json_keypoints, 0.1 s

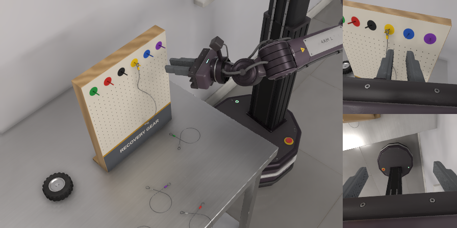R 502 -106 546, 0 0 -100, 0 -100 0, 110. L 632 172 349, 45 -87 -20, -89 -45 -2, 20. Camera 1099 801 1045, -38 -54 -75, -78 63 -5
{"right": {"points": [502.1, -105.4, 666.3, 502.0, -40.8, 546.2, 502.0, -170.8, 546.5]}, "left": {"points": [578.4, 276.5, 372.8, 614.3, 162.8, 348.4, 650.2, 181.2, 349.1]}}

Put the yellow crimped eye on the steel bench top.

{"right": {"points": [501.8, -105.7, 666.4, 501.8, -40.8, 546.3, 501.8, -170.8, 546.5]}, "left": {"points": [624.8, 273.2, 364.3, 649.5, 156.0, 343.0, 686.9, 170.8, 343.0]}}
